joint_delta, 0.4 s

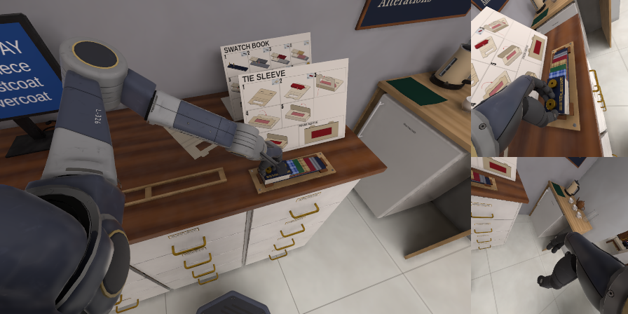R joints 13 105 77 122 -78 -114 -120, 252 -452 239, 0 0 -100, 99 -17 0, 63, tips 15 8 124, 24 85 125, 6 86 125, -10 40 66, -21 39 60. L joints 30 99 -120 99 54 -37 69, 515 70 60, 0 1 -100, -91 42 0, 26, tips 15 -27 124, 24 -68 125, 6 -68 125, -10 -41 56, -22 -40 52. Torso joints 755. Base. Head 21 50. Camera 106 27 602, 60 23 -77, 36 -93 0

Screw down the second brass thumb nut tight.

R500498503500503502500499t500500500i500500500m500500500r500500500l500500500 L401444553483462174859502t500502500i499500500m500500501r500502505l500500504 T501 B500500500 E500500
